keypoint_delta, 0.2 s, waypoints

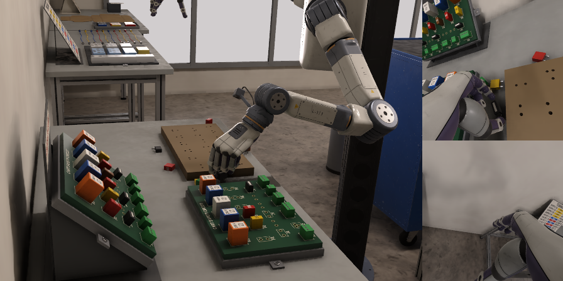R -144 227 1930, 0 100 0, -99 0 17, 96, tips 15 -12 123, 21 106 124, 4 106 125, -13 107 122, -28 104 102. L 49 530 1214, -11 98 14, 80 0 61, 21, tips 15 -22 124, 15 -72 125, 6 -43 74, -10 -40 66, -21 -39 59. Base. Camera 554, 1 35 94, 100 -4 0

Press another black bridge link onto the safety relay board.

R500500500 L500503499496500497503500503t500500500i500500500m500500500r500500500l500500499 B500500500
